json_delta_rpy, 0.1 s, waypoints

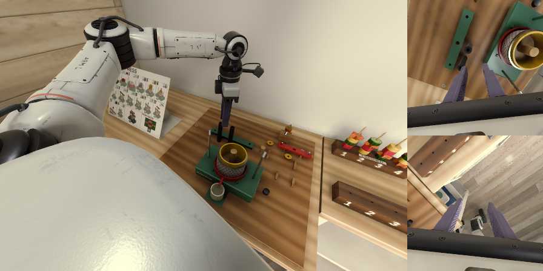R 490 -279 205, 0 0 -100, -50 -87 0, 60. L 505 333 178, -1 0 -100, -68 -73 1, 37. Base. Head 46 45. Camera 126 59 550, 49 51 -71, 72 -69 0

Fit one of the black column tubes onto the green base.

{"right": {"position": {"x": 0.4, "y": 0.7, "z": 0.6}, "rotation": {"roll": 0.1, "pitch": 0.1, "yaw": 0.3}}, "left": {"position": {"x": 18.6, "y": 25.0, "z": -15.0}, "rotation": {"roll": 0.2, "pitch": -0.2, "yaw": 1.4}}, "head": {"pan": -0.1, "tilt": -1.0}}
